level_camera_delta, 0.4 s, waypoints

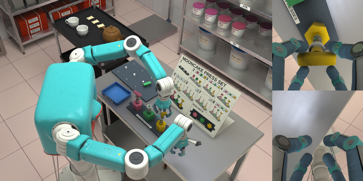R 199 1236 812, -1 100 0, -92 -1 -39, 27, tips 0 -20 123, 20 0 123, 0 20 123, -20 0 123. L 133 1196 1020, 0 100 0, 47 0 88, 42, tips 0 28 123, 28 0 123, 0 -28 123, -28 0 123. Base. Camera 1339, 0 71 71, 100 1 0

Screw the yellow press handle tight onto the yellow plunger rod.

R500500500500500500501t500500500i500500500m500500500r500500500 L500503500500503500493t500494500i495500500m500505500r505500500 B500500500
